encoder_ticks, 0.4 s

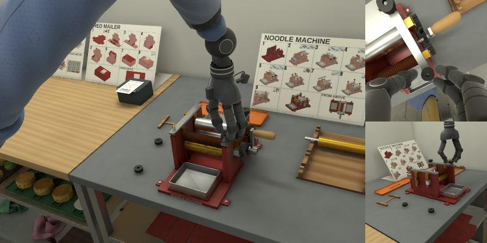R joints 16 135 -48 118 -48 27 -102, 343 -789 188, 1 0 -100, -91 -42 -1, 33, tips 0 -29 177, 15 27 178, -15 26 178. Torso joints 660. Base. Camera -506 -666 760, 85 -1 -52, -7 -99 -11
2235,3587,1500,3389,1507,2353,884,33,0,-29,177,15,27,178,-15,26,178,660,0,0,2048

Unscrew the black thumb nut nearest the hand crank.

2289,3552,1508,3383,1434,2336,1391,33,0,-29,177,15,27,179,-15,27,178,660,0,0,2048
